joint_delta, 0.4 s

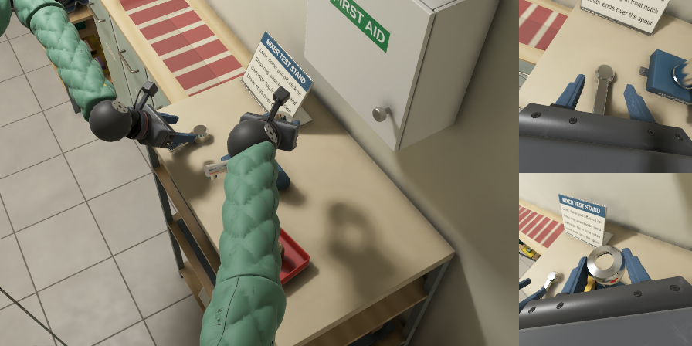R joints 106 20 -106 101 -113 28 43, 812 226 198, 43 70 -57, 85 -52 0, 55. L joints 87 75 -100 144 29 -89 -81, 606 377 67, 69 33 -65, 43 -90 0, 65. Torso joints 600. Base. Camera 605 -571 1090, 12 60 -79, 98 -21 -1

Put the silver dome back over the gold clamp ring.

R501491516543481512519490 L500499500499501500500500 B500500500
